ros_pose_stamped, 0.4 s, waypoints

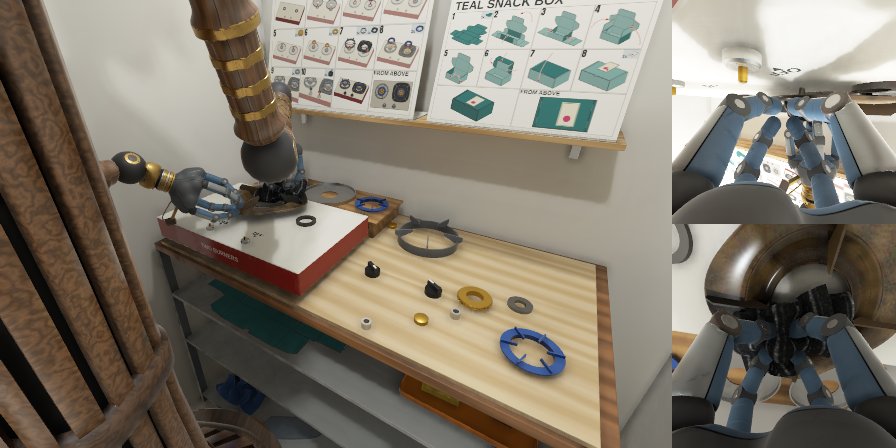R 642 -169 949, -2 3 -100, 85 52 0, 21, tips 0 -23 176, 21 -2 176, -2 17 176, -21 -3 176. L 492 -62 945, 41 -74 -53, 43 67 -60, 19, tips 0 20 178, 18 1 178, 1 -18 178, -19 -1 178. Base. Camera -374 -473 1362, 88 11 -47, 12 -99 -1
right_pose: {position: {x: 0.6422, y: -0.1695, z: 0.9491}, orientation: {x: -0.488, y: -0.872, z: -0.007, w: 0.016}}
right_gripper: {position: 0.0206}
right_thumb: {thumb_x: 0.0000, thumb_y: -0.0227, thumb_z: 0.1760}
right_index: {index_x: 0.0205, index_y: -0.0023, index_z: 0.1758}
right_middle: {middle_x: -0.0018, middle_y: 0.0174, middle_z: 0.1757}
right_ring: {ring_x: -0.0213, ring_y: -0.0033, ring_z: 0.1759}
left_pose: {position: {x: 0.4923, y: -0.0615, z: 0.9448}, orientation: {x: 0.118, y: 0.866, z: -0.388, w: 0.292}}
left_gripper: {position: 0.0186}
left_thumb: {thumb_x: 0.0000, thumb_y: 0.0197, thumb_z: 0.1779}
left_index: {index_x: 0.0181, index_y: 0.0010, index_z: 0.1782}
left_middle: {middle_x: 0.0008, middle_y: -0.0185, middle_z: 0.1781}
left_ring: {ring_x: -0.0186, ring_y: -0.0009, ring_z: 0.1785}
base: {forward: 0.0000, left: 0.0000, turn_left: 0.000}

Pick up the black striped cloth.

right_pose: {position: {x: 0.6420, y: -0.1692, z: 0.9488}, orientation: {x: -0.490, y: -0.871, z: -0.010, w: 0.021}}
right_gripper: {position: 0.0054}
right_thumb: {thumb_x: 0.0000, thumb_y: 0.0113, thumb_z: 0.1518}
right_index: {index_x: -0.0247, index_y: 0.0004, index_z: 0.1371}
right_middle: {middle_x: 0.0000, middle_y: -0.0269, middle_z: 0.1353}
right_ring: {ring_x: 0.0253, ring_y: -0.0001, ring_z: 0.1364}
left_pose: {position: {x: 0.4903, y: -0.0635, z: 0.9552}, orientation: {x: 0.004, y: 0.874, z: -0.347, w: 0.340}}
left_gripper: {position: 0.0441}
left_thumb: {thumb_x: 0.0000, thumb_y: 0.0331, thumb_z: 0.1784}
left_index: {index_x: 0.0305, index_y: 0.0010, index_z: 0.1788}
left_middle: {middle_x: 0.0010, middle_y: -0.0299, middle_z: 0.1787}
left_ring: {ring_x: -0.0305, ring_y: -0.0015, ring_z: 0.1793}
base: {forward: 0.0000, left: 0.0001, turn_left: 0.000}
